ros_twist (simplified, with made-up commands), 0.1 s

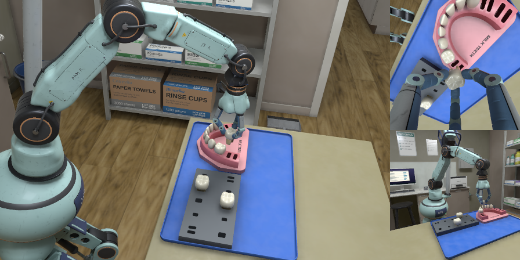R 534 44 144, 0 0 -100, 99 -16 0, 28, tips 0 -21 146, 19 11 146, -20 12 146. Base. Camera 246 -971 905, 13 80 -59, 99 -13 5

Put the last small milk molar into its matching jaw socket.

twist: {linear: {x: 0.022, y: 0.190, z: 0.015}, angular: {x: 0.03, y: 0.02, z: -0.73}}
gripper: {position: 0.014}
thumb: {thumb_x: 0.000, thumb_y: 0.000, thumb_z: 0.000}
index: {index_x: 0.000, index_y: 0.000, index_z: 0.000}
middle: {middle_x: 0.000, middle_y: 0.000, middle_z: 0.000}
cmd_vel: {linear: {x: 0.000, y: 0.000}, angular: {z: 0.00}}
